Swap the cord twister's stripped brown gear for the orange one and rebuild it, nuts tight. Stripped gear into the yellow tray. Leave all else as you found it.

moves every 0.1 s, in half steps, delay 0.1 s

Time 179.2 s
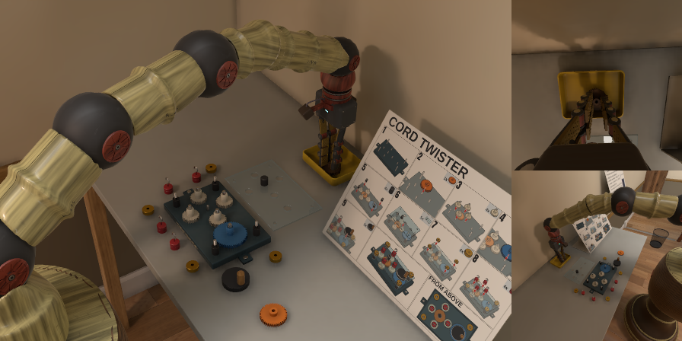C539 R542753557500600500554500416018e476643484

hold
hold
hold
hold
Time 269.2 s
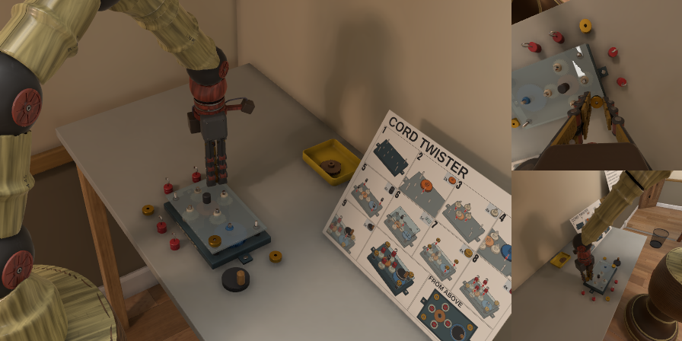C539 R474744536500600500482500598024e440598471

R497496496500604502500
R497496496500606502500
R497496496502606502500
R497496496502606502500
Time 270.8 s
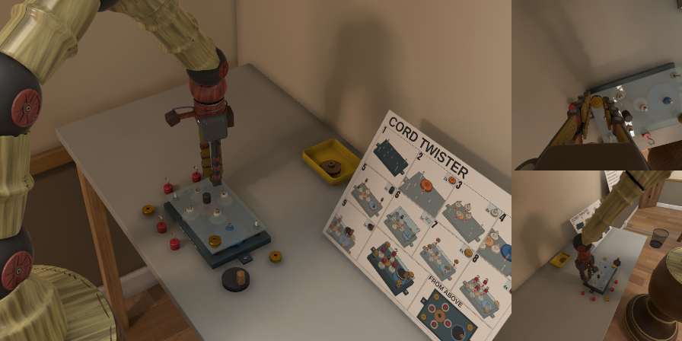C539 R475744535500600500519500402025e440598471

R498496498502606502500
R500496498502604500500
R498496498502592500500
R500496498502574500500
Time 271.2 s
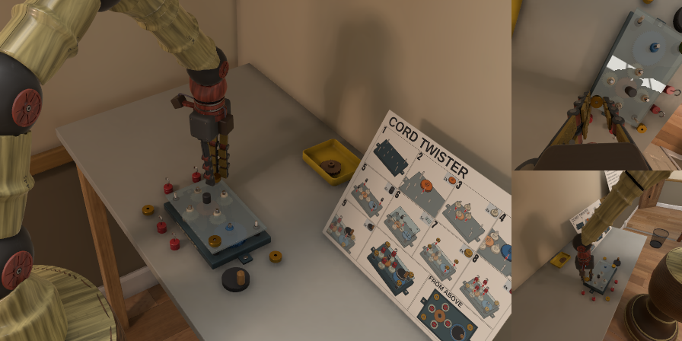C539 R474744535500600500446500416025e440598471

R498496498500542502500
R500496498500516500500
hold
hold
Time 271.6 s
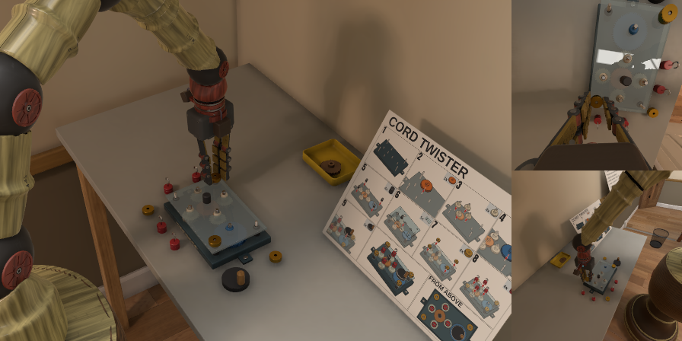C539 R474744536500600499426500433024e440598471

R499496496502502500512
Re506500515
hold
R499496496500500500500
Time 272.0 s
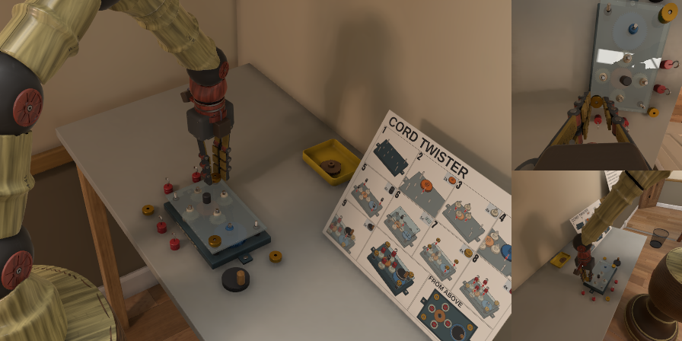C539 R474744536500600500426500433024e440598471

hold
hold
hold
hold
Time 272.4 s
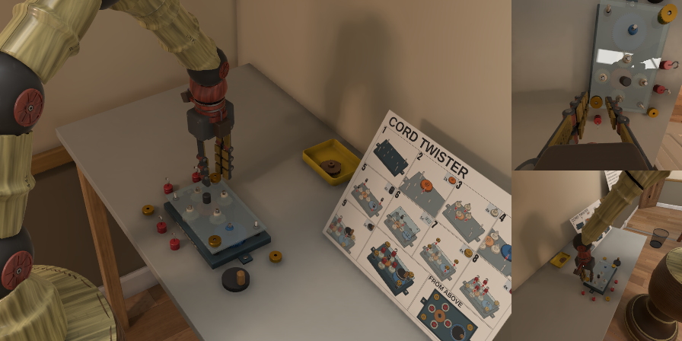C539 R474744535500600500426500433036e440598471

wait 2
R500488498500490500500
R499478496500478500500
R504468487500470500500
R512466474500466500500
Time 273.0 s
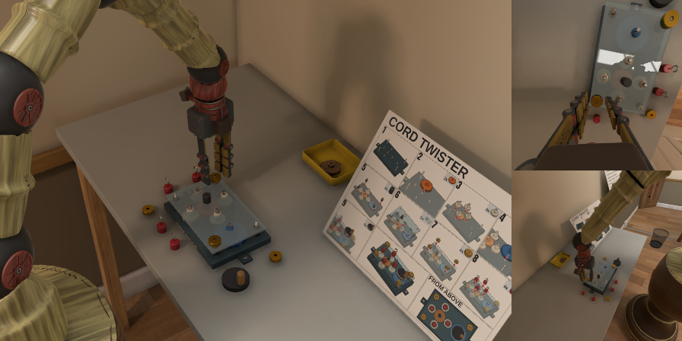C539 R474742535500600500431500428036e440597470

R526474458500464500500
R538484440500464500500
R546492427500464500500
R549496418500464498500
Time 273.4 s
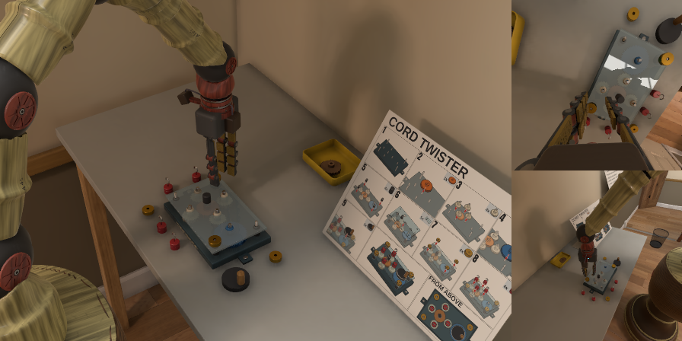C539 R480738527500600500452500412036e441592464

R552498414500464498500
R552500414498464498500
R554500414498464498500
R554500414498464498500
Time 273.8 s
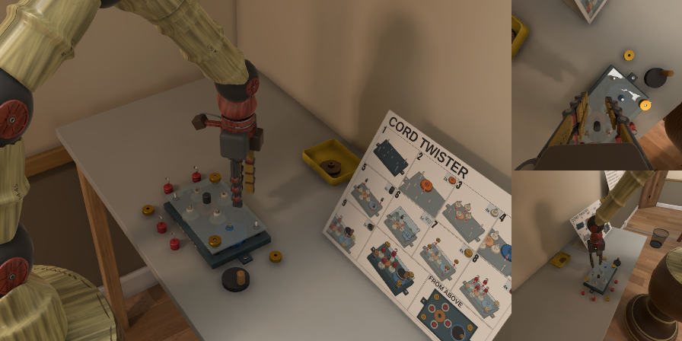C539 R491738510500600501478501403036e446589455

R551502416498464498500
R548504423498464498500
R539510434498464498500
R531516449500464498500
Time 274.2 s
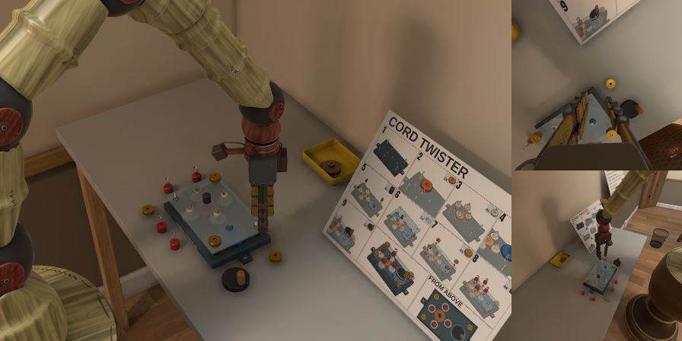C539 R502739493500600501504501400036e452588447

R520524467500464498500
R510528482498464498500
R503528494498464498500
R499526496500466498500
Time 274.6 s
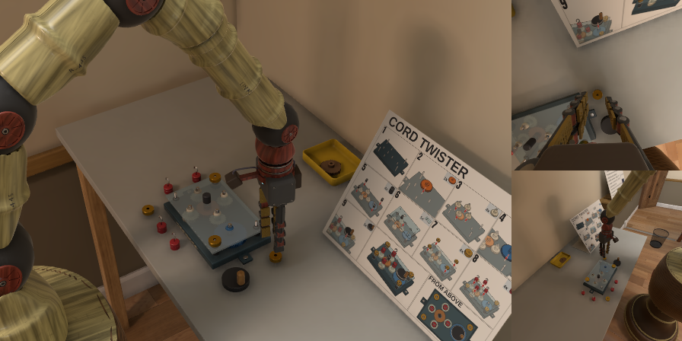C539 R507744485500600501531501405036e456591445

R497520496500470500500
R497514496500474500500
R500506498500484500500
hold
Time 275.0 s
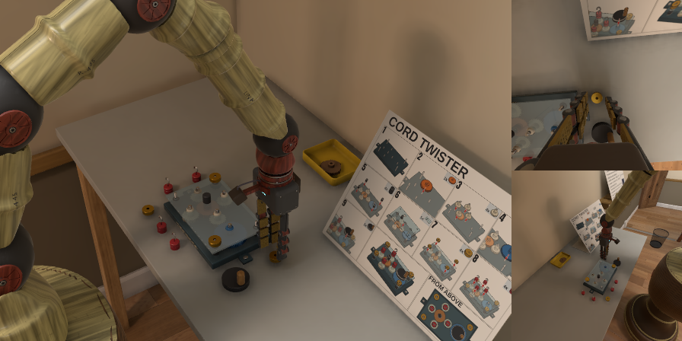C539 R507749485500600500552500415036e459594447

hold
R500496498
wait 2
R500506498
R500516498
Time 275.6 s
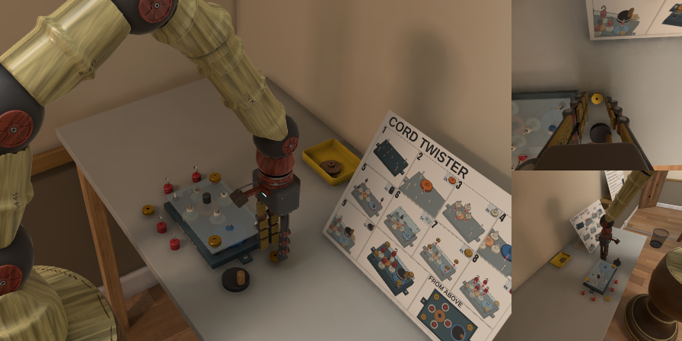C539 R507750485500600500554500416036e459594447

R500522498
R500518498
R499510496
hold
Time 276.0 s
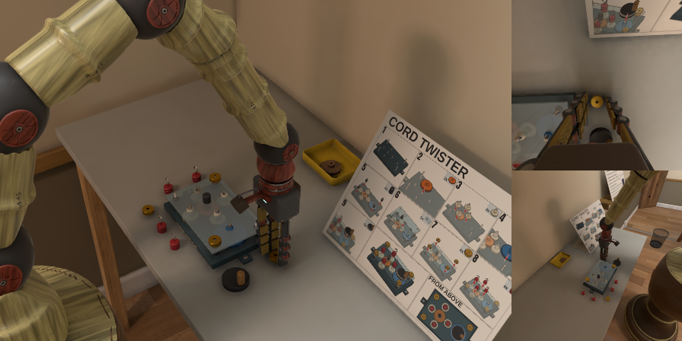C539 R507754485500600500554500416036e461597449

hold
R498496498500500500464
hold
hold
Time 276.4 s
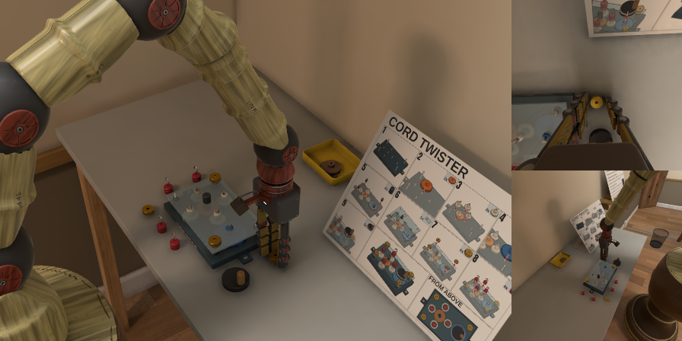C539 R507755485500600500554500416036e461597449

hold
hold
hold
hold
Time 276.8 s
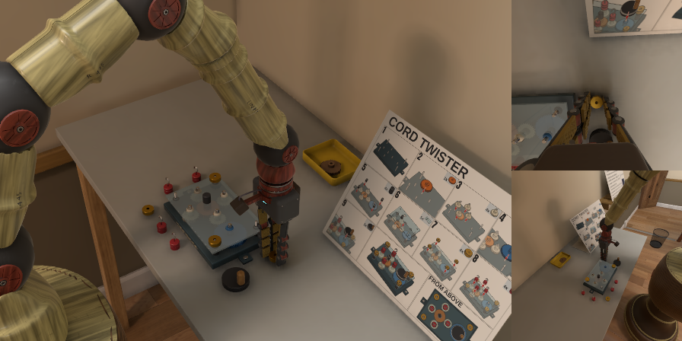C539 R507755485500600500554500416025e461597449

hold
hold
hold
R499492496500490498500
R499484496500478498500
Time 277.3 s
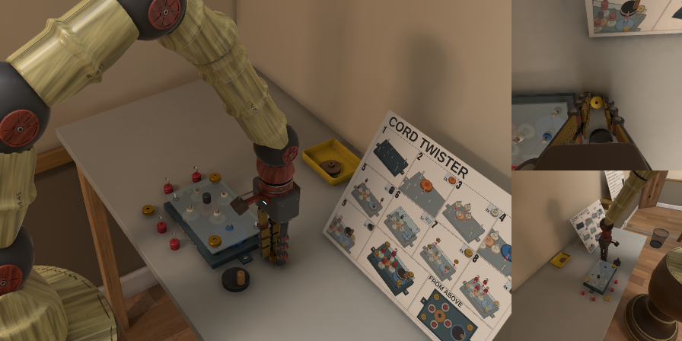C539 R507755485500600500554500416024e461597449

R500478498500468500500
R500476498500464500500
R500472498500464500500
R498466498500462500500
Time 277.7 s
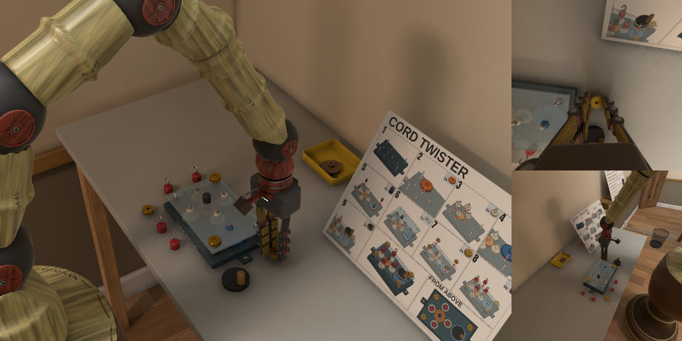C539 R507751485500600500571500429024e460595448

R496464503500462500500
R493466507500462500500
R490468512500462500500
R486468516500464500500
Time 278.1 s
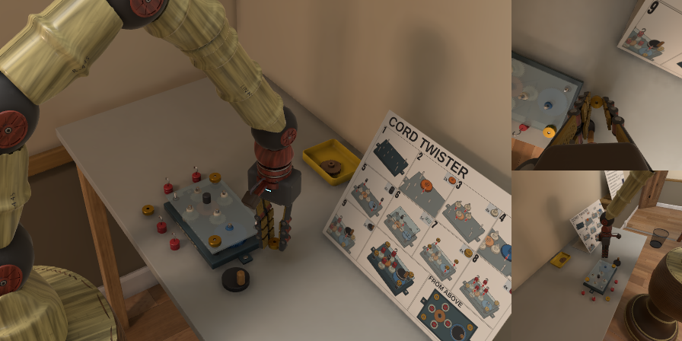C539 R506745486500600500588500452024e456591446

R481468523500464500500
R478468529500462500500
R476470534500462500500
R480472531500462500500
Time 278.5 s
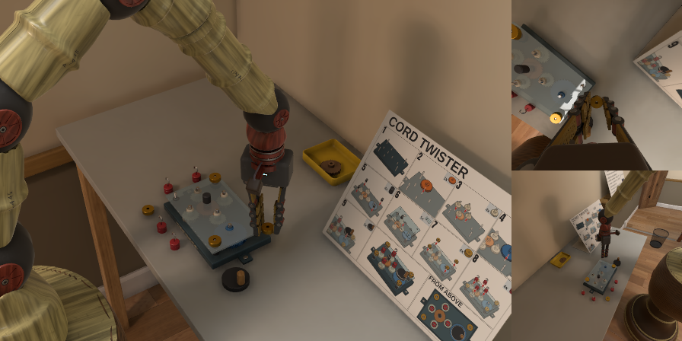C539 R502739491501600500598499478024e452588446

R481476525500462502500
R483480521500464502500
R488490514500464500500
R493496507500462500500
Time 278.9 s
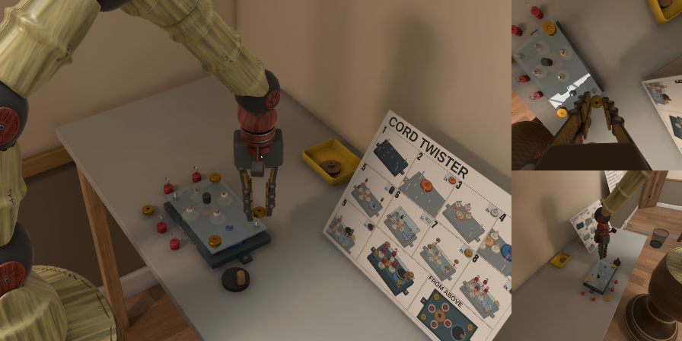C539 R499734497500600500600500506024e448586448

R494502503500462500500
R496504503502462500500
R498506500502462500500
R498506498500464500500
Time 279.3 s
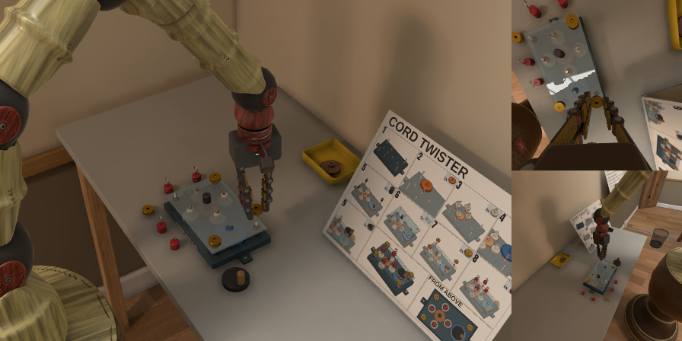C539 R497735499500600500594500534024e448587449

R499506496500464498500
R499506496500464498500
R500506498500466500500
R498504498500472500500
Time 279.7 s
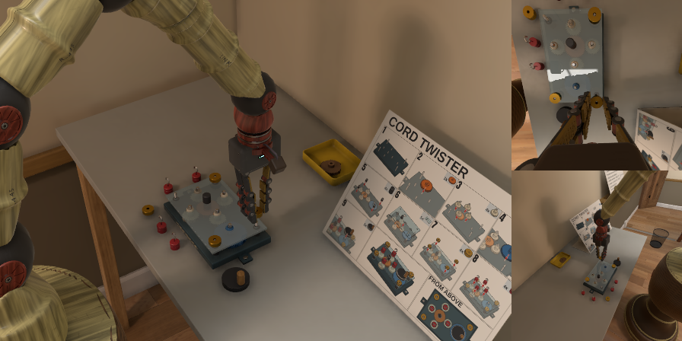C539 R497737499500600500581500558024e449588449

R500504498
R499502496500496500500
R497500496
hold
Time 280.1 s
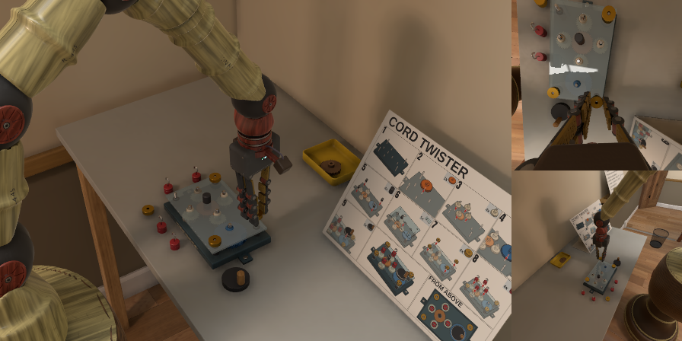C539 R497739499500600500573500568024e449589450

R500498498
hold
Re507498509
hold
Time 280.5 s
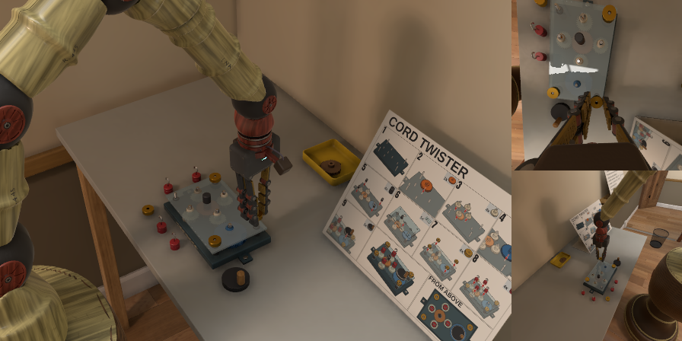C539 R497739499500600500573500568024e450589450

hold
R498498498
R498502498
R500504498
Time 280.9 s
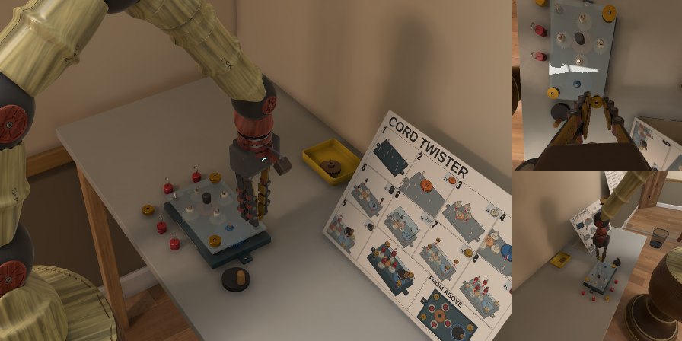C539 R497739499500600500573500568024e450589451

R500504498
R500506498
R500506498
hold
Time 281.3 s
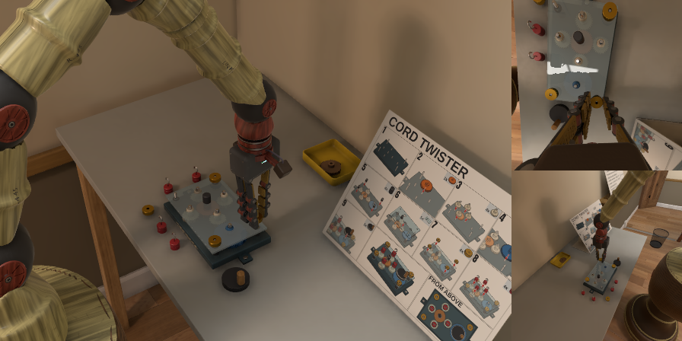C539 R497741499500600500573500568024e451590452

hold
hold
R499502496
R499506496
R500506498
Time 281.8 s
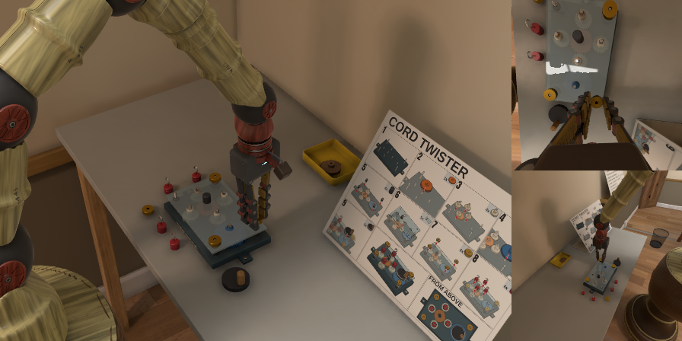C539 R497742499500600500573500568024e451590452

R500504498
hold
hold
R500500498502528500500
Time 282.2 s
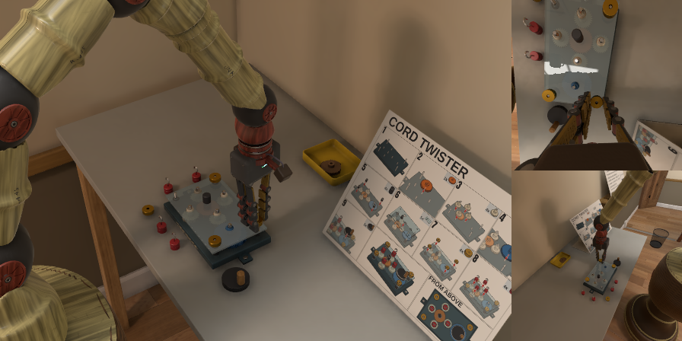C539 R497743499500600500573500568024e452591453

R500500498502558500500
R500500498502582500500
R500500498500598500500
R498500498502604500500
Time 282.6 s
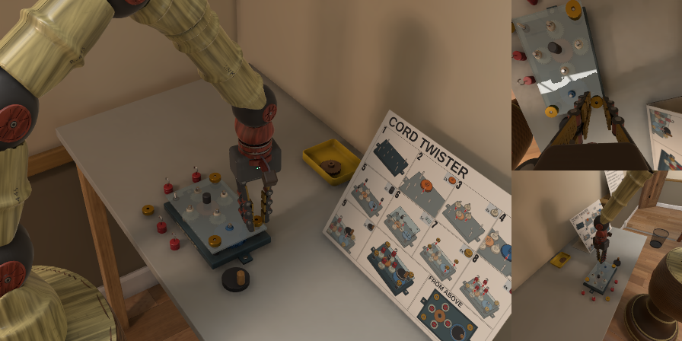C539 R497743499500600500596500529024e452591453

R498500498502606500500
R498500498502606502500
R498500498502606502500
R500500498502606502500
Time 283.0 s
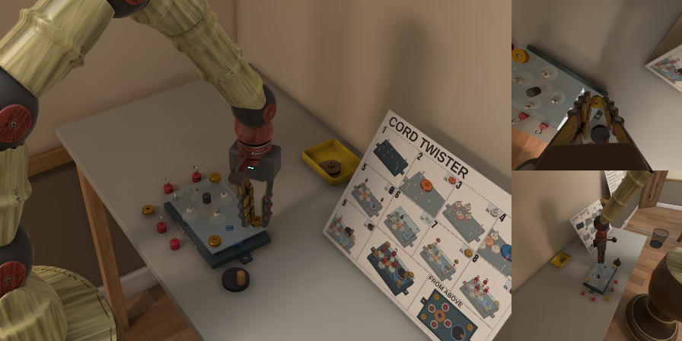C539 R497743499500600500588500453024e452591453

R500498498502608502500
R500498498502608502500
R500498498502606500500
R500498498502604500500
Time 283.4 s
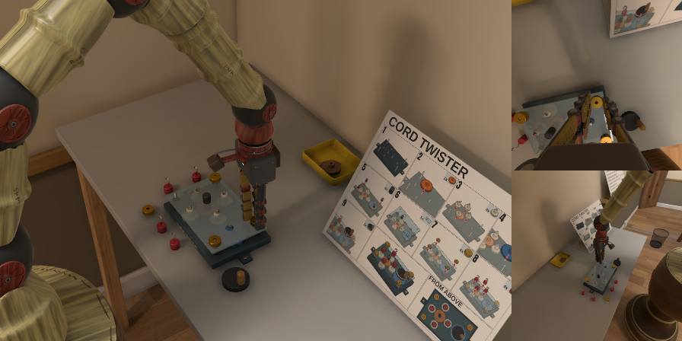C539 R497743499500600499529499404024e452591453

R500498498502606500500
R500498498502606502500
R500498498504604499500
R500498498504604499500
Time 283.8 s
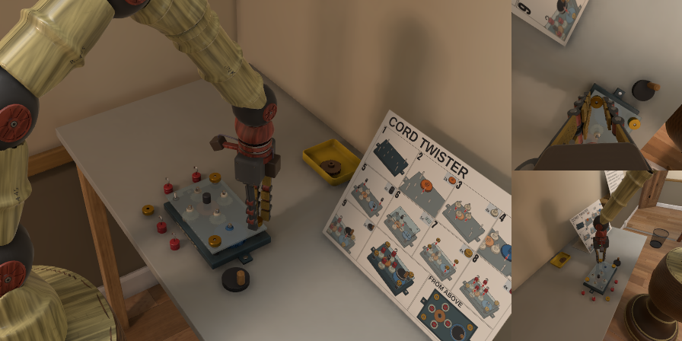C539 R497743499500600499453499412024e452591453

R500498498502606500500
R500498498502606500500
R500498498502606500500
R500498498502606500500
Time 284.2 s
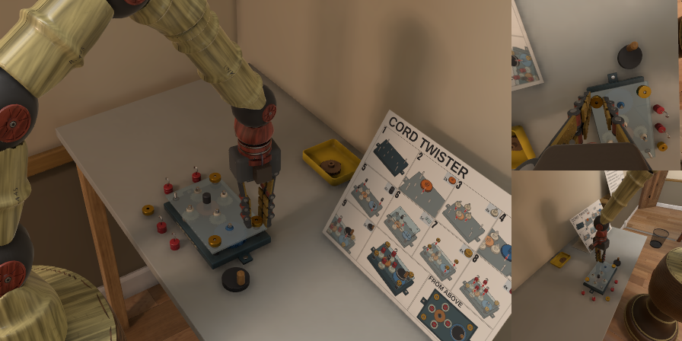C539 R497743499500600500404500471024e452591453

R500498498502602500500
R500498498502588500500
R500498498502570500510
R499498496500538500508
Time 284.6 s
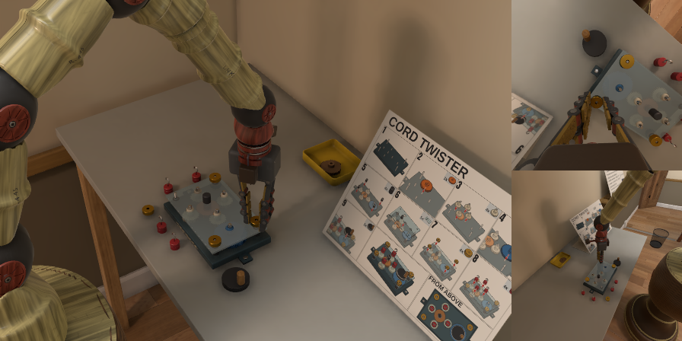C539 R497744499500600500408500539024e451591452

R499498496500504500500
R499498496500470500500
R499498496500440500500
R500498498500414500500
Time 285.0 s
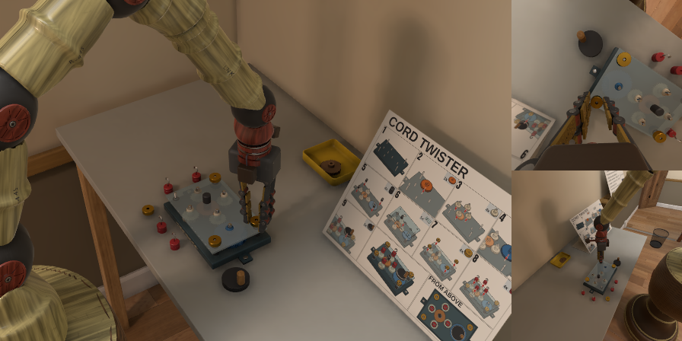C539 R497744499500600500406500535029e451591452

R500496498500400500500
R500496498500394498500
R500496498500392498500
R497496496500392500500
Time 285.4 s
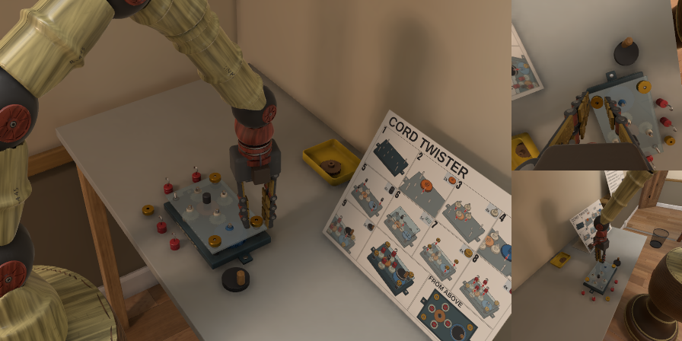C539 R498744499500600500407500463032e451591452

R500496498500392500500
R500496498500390498500
R500496498500390498500
R499496496498392498500
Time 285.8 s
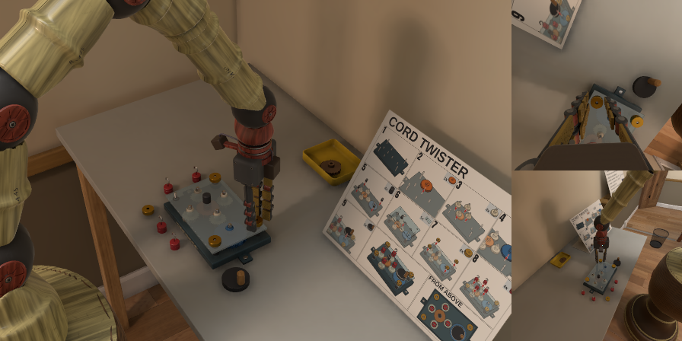C539 R497744499500600500464501407032e451591452

R499496496498392498500
R500498498500392500500
R500498498500392500500
R500496498500392498500
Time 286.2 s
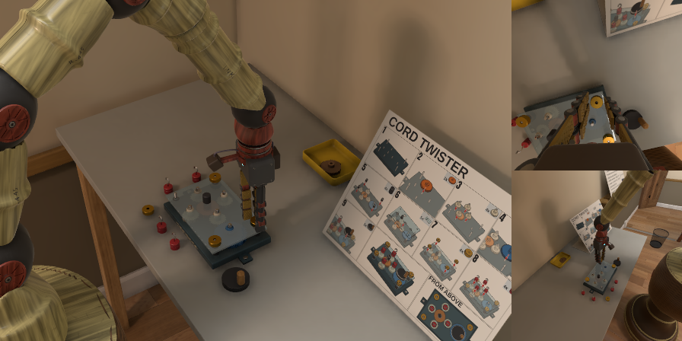C539 R497744499500600500542500409032e451591452

R498496498498392498500
R498496498498392498500
R500496498500392500500
R499496496500392500500
